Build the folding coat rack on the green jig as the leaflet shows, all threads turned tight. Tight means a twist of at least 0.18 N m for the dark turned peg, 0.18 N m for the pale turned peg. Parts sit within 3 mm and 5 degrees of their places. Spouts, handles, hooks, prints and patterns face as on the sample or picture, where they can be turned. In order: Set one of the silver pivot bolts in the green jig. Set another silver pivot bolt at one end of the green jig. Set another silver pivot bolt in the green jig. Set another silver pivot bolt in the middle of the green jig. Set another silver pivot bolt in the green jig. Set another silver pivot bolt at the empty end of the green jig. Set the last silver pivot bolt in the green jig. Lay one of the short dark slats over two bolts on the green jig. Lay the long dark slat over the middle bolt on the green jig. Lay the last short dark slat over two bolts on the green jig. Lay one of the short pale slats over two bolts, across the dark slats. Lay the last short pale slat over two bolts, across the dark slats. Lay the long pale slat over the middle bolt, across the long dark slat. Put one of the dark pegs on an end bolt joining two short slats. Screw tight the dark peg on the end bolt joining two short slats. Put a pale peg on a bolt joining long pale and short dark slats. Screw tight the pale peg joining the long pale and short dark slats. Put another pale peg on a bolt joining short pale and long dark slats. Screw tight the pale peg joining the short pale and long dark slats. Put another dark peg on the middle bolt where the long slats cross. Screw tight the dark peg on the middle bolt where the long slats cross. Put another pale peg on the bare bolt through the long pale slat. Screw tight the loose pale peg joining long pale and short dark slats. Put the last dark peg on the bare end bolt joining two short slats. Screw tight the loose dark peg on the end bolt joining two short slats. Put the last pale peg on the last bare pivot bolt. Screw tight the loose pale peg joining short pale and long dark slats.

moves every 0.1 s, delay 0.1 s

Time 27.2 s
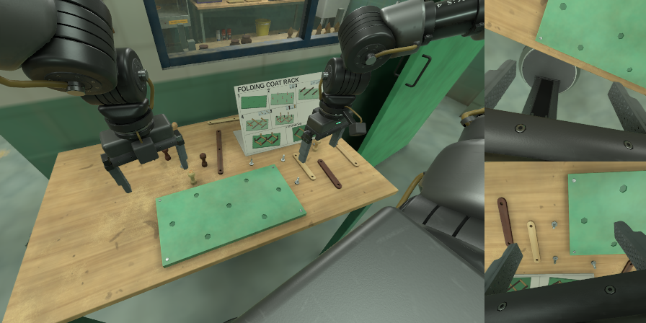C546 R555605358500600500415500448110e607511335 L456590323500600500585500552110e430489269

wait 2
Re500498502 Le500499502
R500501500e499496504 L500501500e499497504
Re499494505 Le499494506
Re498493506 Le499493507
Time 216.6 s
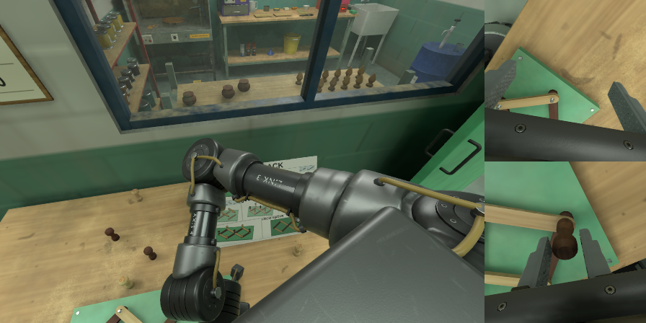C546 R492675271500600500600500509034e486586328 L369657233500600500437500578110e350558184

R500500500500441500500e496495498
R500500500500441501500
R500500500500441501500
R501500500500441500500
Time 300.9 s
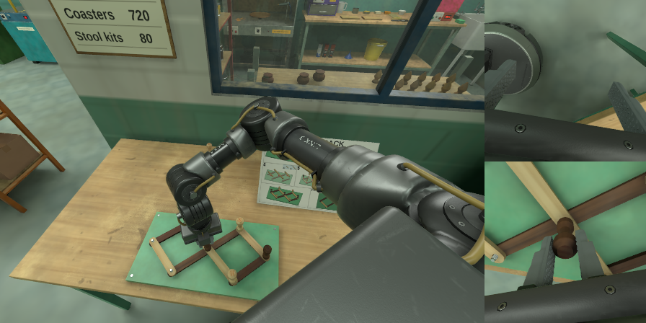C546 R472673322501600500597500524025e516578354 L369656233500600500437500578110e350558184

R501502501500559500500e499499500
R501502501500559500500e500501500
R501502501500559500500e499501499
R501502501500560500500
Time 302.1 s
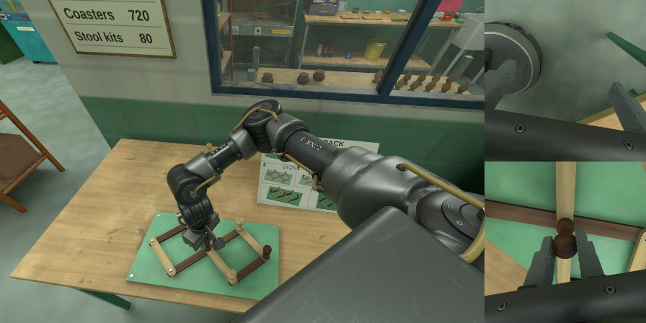C546 R472673322500600500437500422025e516579354 L369656233500600500437500578110e350558183

hold
hold
R500500500
hold
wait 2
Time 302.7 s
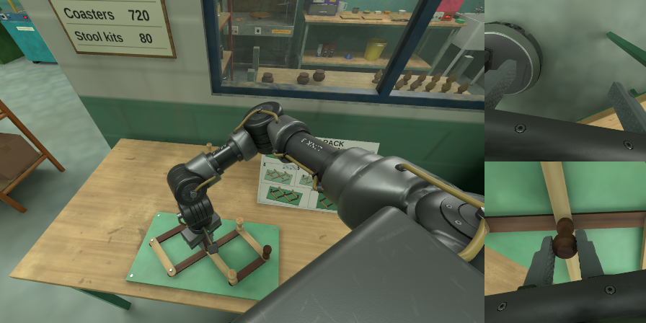C546 R472673322500600500428500431025e517580354 L369656233500600500437500578110e350558183

R501501500500477500510
R501502500500454500509
R501502500500443500500e494489500
R500501501500441500500
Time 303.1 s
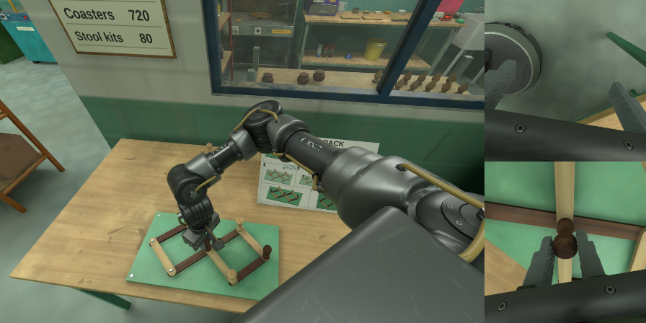C546 R473673322500600500451500413033e517579354 L369656233500600500437500578110e350558183

R500499501500441500500
R500499500500441499500
R500500499500442500500e492487499
R500500500500442500500
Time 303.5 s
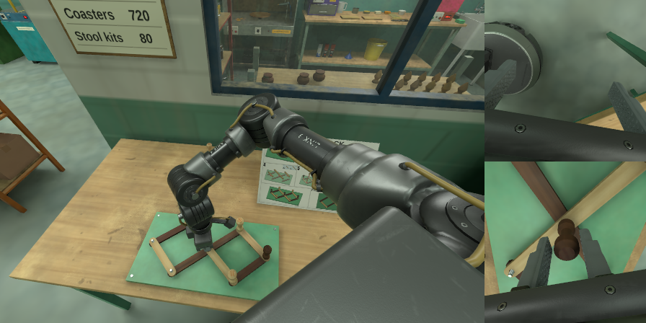C546 R472674322501600500542500409034e513573354 L369656233500600500437500578110e350558183

R500500500500442500500
R500500500500441500500e492488498
R500500500500441500500
R501499500500441500500
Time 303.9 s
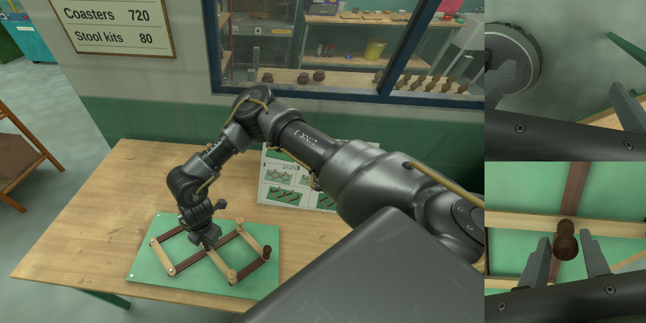C546 R473674322500600500595500470034e510568353 L369656233500600500437500578110e350558183

R501500500500442500500
R500500500500442500500e497495499
R500500500500442500500
R500500500500442500500e500500500
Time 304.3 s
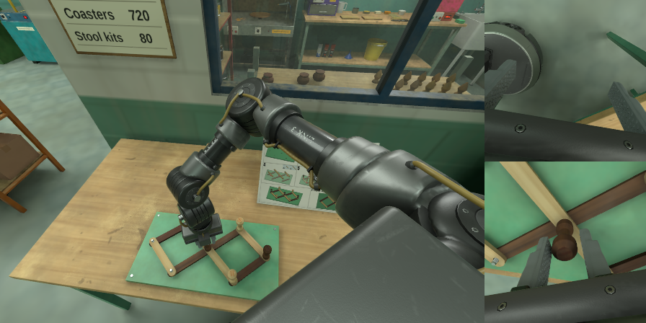C546 R473674322500600500587500549034e508565352 L369656233500600500437500578110e350558183

R500500500500441500500
R500500500500441500500e503504501
R500500500500442500500
R501500500500442500500e501503500
